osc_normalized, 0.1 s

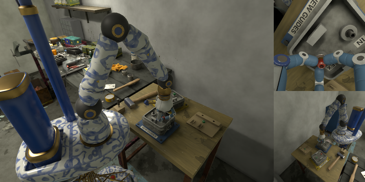R 420 2 81, 1 0 -100, 80 60 1, 14, tips 0 -11 132, 15 8 132, -15 8 132. Base. Camera 111 -560 708, 23 79 -56, 95 -31 -5

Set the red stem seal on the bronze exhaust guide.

[0.000, 0.000, 0.006, 0.000, 0.000, 0.000, 0.76, 0.000, 0.000, 0.000, 0.000, 0.000, 0.000, 0.000, 0.000, 0.000, 0.000, 0.000, 0.000]
